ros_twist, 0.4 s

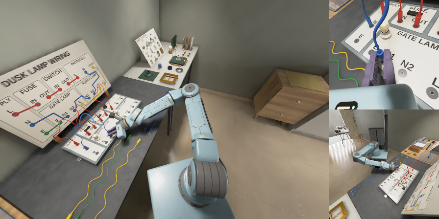R 432 387 67, -10 94 -34, 99 10 0, 12. Base. Camera 15 165 678, 63 -17 -76, -26 -97 0

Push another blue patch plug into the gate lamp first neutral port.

twist: {linear: {x: 0.000, y: -0.001, z: -0.023}, angular: {x: 0.00, y: 0.00, z: 0.00}}
gripper: {position: 0.000}
cmd_vel: {linear: {x: 0.000, y: 0.000}, angular: {z: 0.000}}
